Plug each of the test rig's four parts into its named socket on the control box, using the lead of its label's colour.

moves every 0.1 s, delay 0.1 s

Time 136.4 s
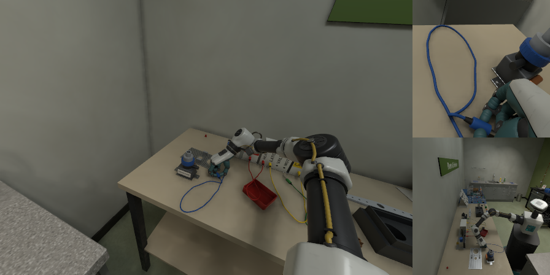C528 R528620374503598482402500481000t519536605i519558607m507545563r490543556l478541551e578546323 E457520

R500500498
hold
hold
hold
hold
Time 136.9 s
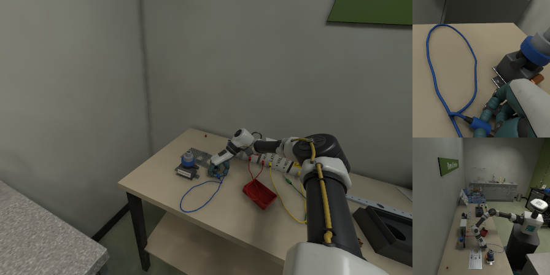C528 R528620374503598482402500481000t519536605i519558607m507545563r490543556l478541551e578546323 E457520

R500498498500500500500
hold
hold
hold
hold
Rt500512493i503486491
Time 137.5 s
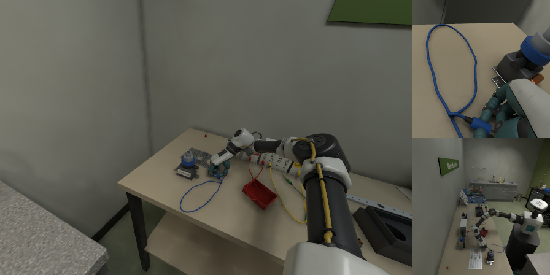C528 R528620374504598482402500481000t519536605i519558607m507545563r490543556l478541551e578546323 E457520

Rt500501499i500498499
Rt500498500i500501500
Rt500496500i500504500
Rt499492502i499508500m500499502r500499502l500499502
Rt499491502i499509500m500499506r500499504
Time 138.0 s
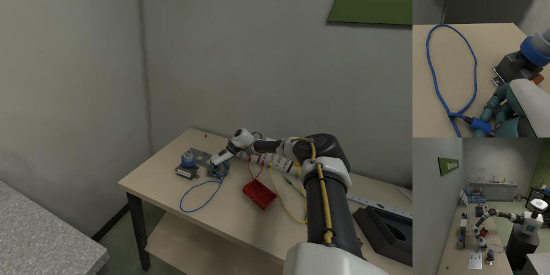C528 R528620374504598482402500481007t519532605i518562607m507545563r490542556l478541552e578546323 E457520

Rt498491502i499506500l500498505
Rt498494500i500502500m500500506r500499506l500499503
Ri500499500m500500506
Rr500499505l501500502
R500496499501499500500t499500500r500500502
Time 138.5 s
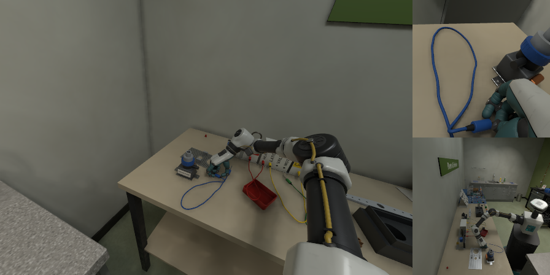C528 R528620374504598482402500481018t517523606i517567607m507544573r490541564l478540556e578546322 E457520

R500491500502496501500m500500502r500500502
R500484500504491502500t499501500l500500502
R499477500506486502500t501503500
R499474499507481502500t501503500
R500476497508476501500t501503500l500500501
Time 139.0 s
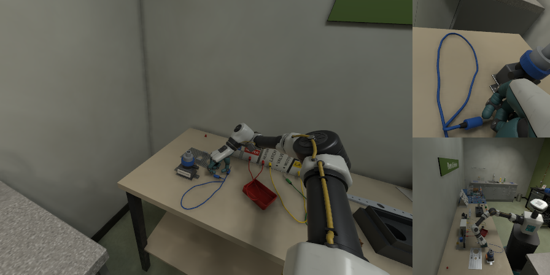C528 R527613375504599490406500466016t517525607i517567607m507544574r490541566l479539559e577544322 E457520

R500482496508473501500
R500489494508472500500
R500493493507472500500
R500494493506472499500
R500494494506472499500
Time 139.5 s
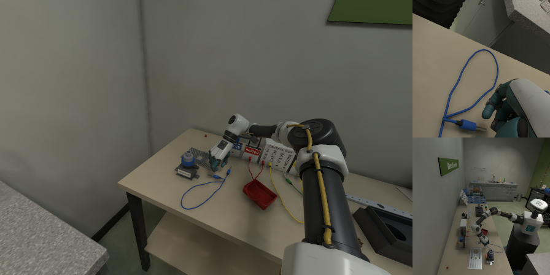C528 R528607374504600506436507423014t517527607i517567607m507544574r490541566l478539559e570537324 E457520

R500494494506472498500
R500494494505472498500
R500494494504472497500
R500495494503471497500
R500495494503472497500
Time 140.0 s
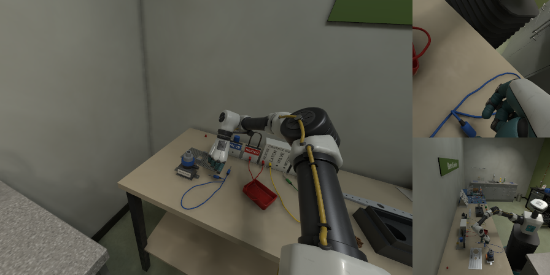C528 R528605372502599516478516404014t517527607i517567607m507544574r490541566l478539559e564532324 E457520

R500495495502472496500
R500494495502472496500
R500494495502472496500
R500494495502472495500
R500494495501471495500
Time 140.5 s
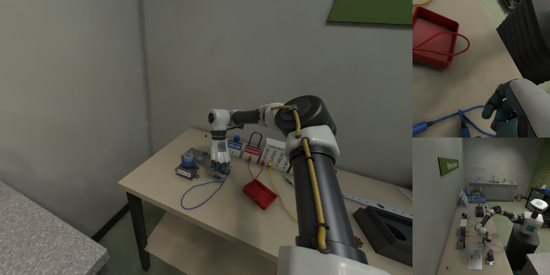C528 R528603370499598520533519408014t517527607i517567607m507544574r490541566l478539559e557524323 E457520

R500494495500471495500
R500494495500472495500
R500494495500472494500
R500494495500472494500
R500494495500472494500
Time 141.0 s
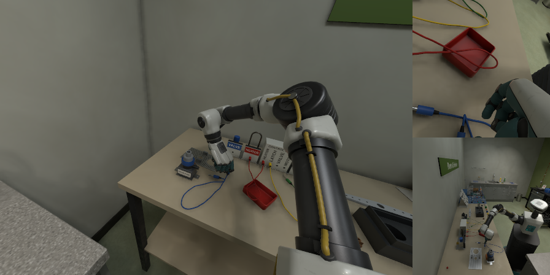C528 R528601369499598519577513437014t517527607i517567607m507544575r490541566l478539559e553518320 E457520

R500494495500472494500
R500493495499472494500
R500493495499473494500
R500494496500477494500
R500495496500481495500
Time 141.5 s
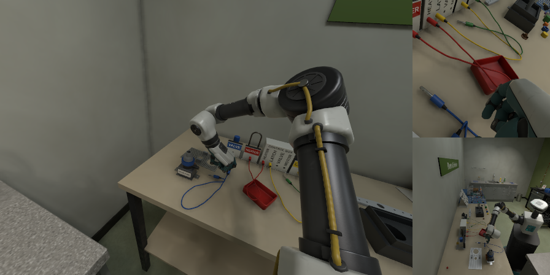C528 R528599367500598517598503480014t517527607i517567607m507544575r490541566l478539559e552512316 E457520

R499496497500487497500
R500497497499493498500
R500498498500497499500
hold
hold
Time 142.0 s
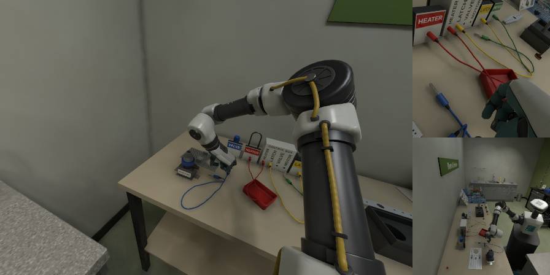C528 R528598366501599517600500493014t517527607i517567607m507544575r490541566l478539559e552510315 E457520

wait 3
R500498499
hold
hold
R500500500500496500500
R500503500500491500500t500502499i500497499m500500499
R500508501500483500500t500500499i500500501m499500500
R500511502500477500500t500503499i500496499m500500499r500500499l501500499
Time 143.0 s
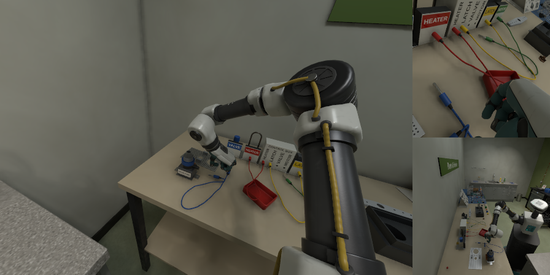C528 R528599367500599517600500499013t517527606i517567607m507544574r490541566l478539559e553510315 E457520

R500514503500473500500t500500501i500501501m500500501r500499500l501500500
R500514504501471500500t500500501
R500515504501471500500r500500501
R500515503500471501500
R500517503500475500500
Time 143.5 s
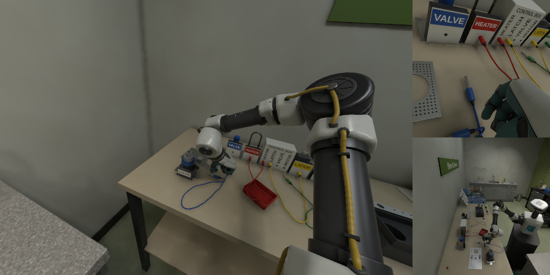C528 R528607370492599515587500549012t517528607i518566608m506543575r490540566l479539559e567517315 E457520

R499520503501480500500m500500499
R499521502501487500500
R498520501500494500500
R499514500500498500500
R499507499
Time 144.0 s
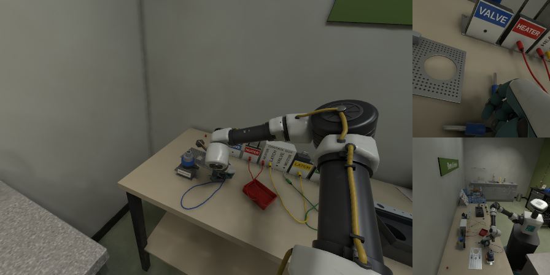C528 R527618371488599512571500570012t517528607i518566608m506543574r490540566l479539559e571524317 E457520

R500502499
hold
R500498499
hold
hold
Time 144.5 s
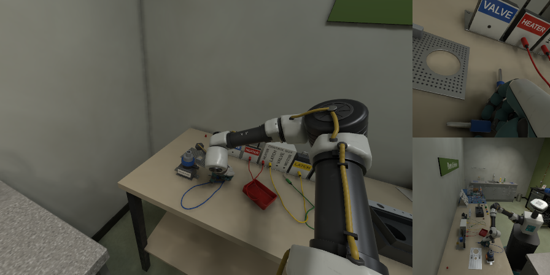C528 R527620371488599512571500570012t517528607i518566608m506543574r490540566l479539559e571525318 E457520

Rt500501500i500498500
Rt500505500i500495500
hold
Ri501495500
Ri501495500
Ri501495500
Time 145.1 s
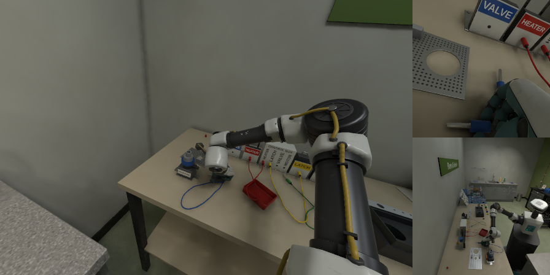C528 R527620371488599512571500570006t517532607i518562608m506543574r490540566l479539559e571525318 E457520

Rt501498499i500499499
Rt502509494i502490493m500500499r500500498l500500499
Rt503520488i504482487m500500497r500500497l500500497
Rt503525485i505478484
Ri504480486m500500497r500500497
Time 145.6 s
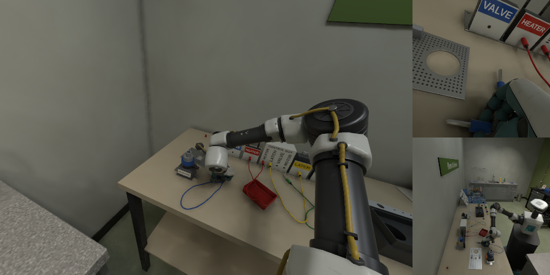C528 R527620371488599512571500570001t518534604i519557606m506543572r490540564l479540558e571525318 E457520

Rt503524486i505479486m500500497r500500497l501500498
Rm500500497l501501498
Rt503523486i505478486m500500497r500500497l500501498
Ri505478485m500500497r500500497l500500498
hold
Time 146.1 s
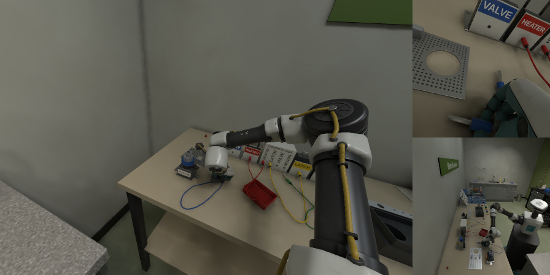C528 R527620371488599512571500570000t518536605i519557607m507544567r490540560l479540554e571525318 E457520

Rt503523485i505477484m500500497r500501497l500500498
hold
hold
R500494499500501500500m500501498r499501499l500501499
R500488499501503500500
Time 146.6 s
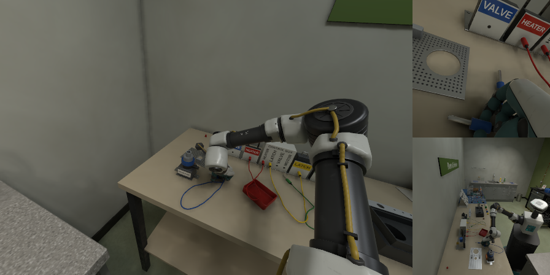C528 R527619371488599512571500570000t518536605i519557607m507544564r490541557l479540552e571524318 E457520

R500479501501506500500
R499473503500511502500m500501500r500501499l500501499
R499469507500517504500
R499468512500522505500
R501471517499526506500
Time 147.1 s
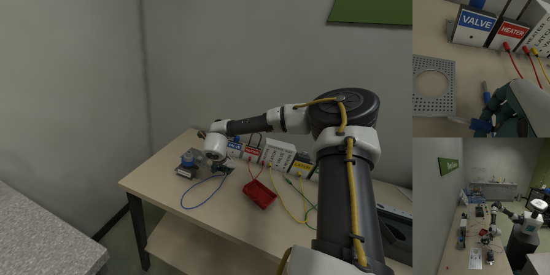C528 R527607375487598516586504551001t518536605i519557607m507545563r490542556l478542551e566517315 E457520

R502476520499527507500
R507482523499528508500
R512488524499528507500
R517495523499528507500
R520501520498528507500
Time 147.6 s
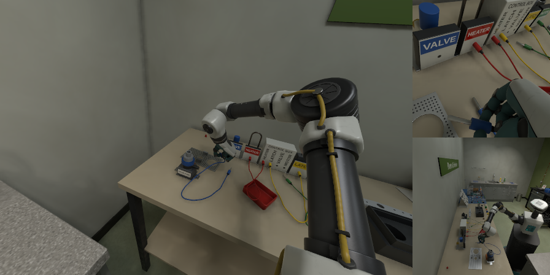C528 R531599387483596521599516503001t518536605i519557607m507545563r490542556l478542551e559518318 E457520

R521505517498526507500
R521506514498523506500
R516506509499518505500
R511504504499512503500
R506501501500506501500
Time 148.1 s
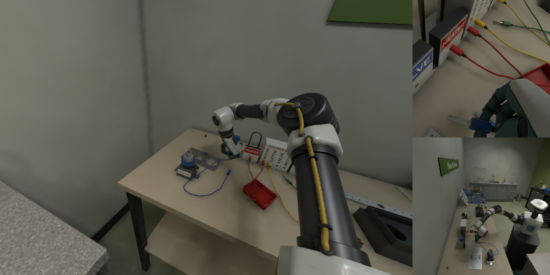C528 R540603394482595524591525467001t518536605i519557607m507545563r490542556l478542551e558525323 E457520

hold
R501498498500501500500
R500498498
hold
hold
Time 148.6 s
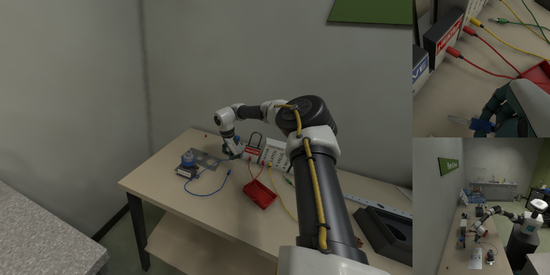C528 R541603394483595525590525465001t518536605i519557607m507545563r490542556l478542551e558526323 E457520

R501501500501501500500
R503504504501503500500
R506511510502506500500
R509517517503509499500
R511520520504511499500
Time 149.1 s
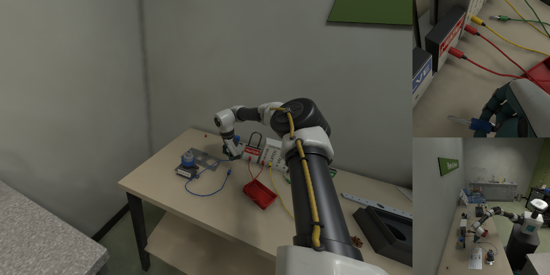C528 R542607398484595527588526460001t518536605i519557607m507545563r490542556l478542551e557528325 E457520

R510519520504510499500
R509513517503508499500
R507506513
R505501509501502500500
R504499507
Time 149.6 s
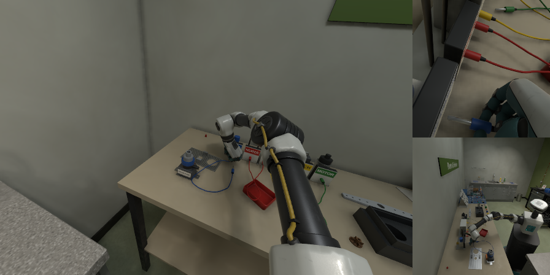C528 R547615408490594533582526450001t518536605i519557607m507545563r490542556l478542551e549538330 E457520

R502498505
R502498503
R501498501
hold
R500497498
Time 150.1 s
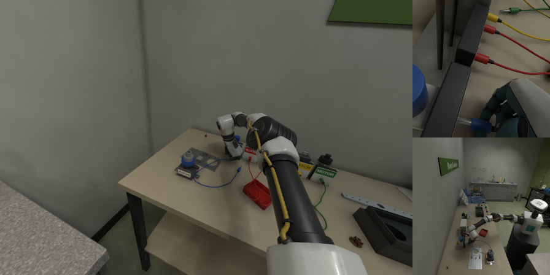C528 R548615411490594533582527449001t518536605i519557607m507545563r490542556l478542551e547542332 E457520

hold
hold
hold
R501498501
R503498505
R504498508
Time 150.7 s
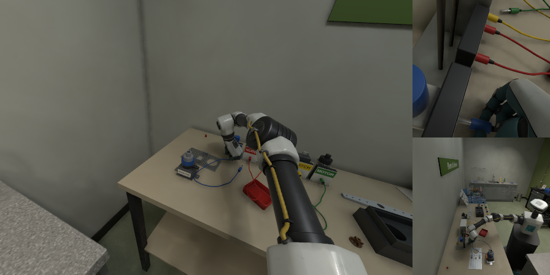C528 R548615411490594533582527449001t518536605i519557607m507545563r490542556l478542551e546543332 E457520

R505497510
R506498511
R505497511
R505497508t505521486i506477481r500501500
hold
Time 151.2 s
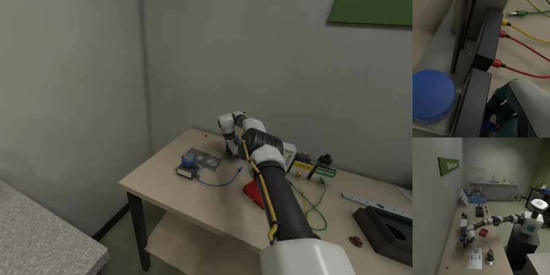C528 R551615417490594533582526449000t516537604i519557608m507545563r490542556l478542551e543555335 E457520

R503496501
hold
hold
hold
R500498498500500500500
hold
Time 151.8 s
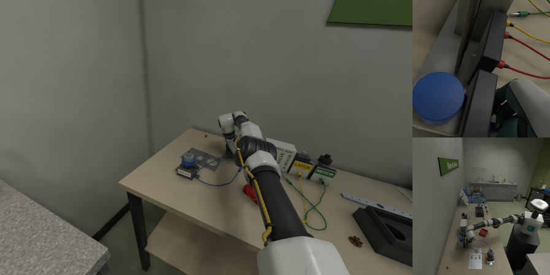C528 R551615418490594533582526449000t514537604i518558608m507545563r490543556l478542551e542557336 E457520

R501498498
hold
hold
hold
R500498497
Rt506519489i506477482
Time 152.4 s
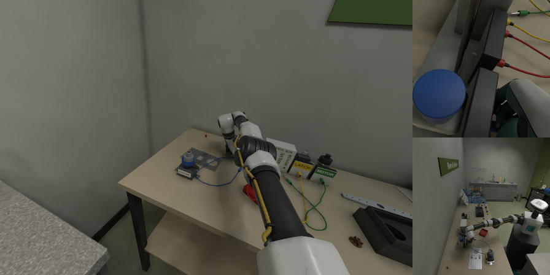C528 R550616418490594533582526448000t515538602i518557608m507545563r490543556l478542551e542557335 E457520

Rt506521488i506475482
hold
R500498497
hold
hold
Rt505521488i506475479
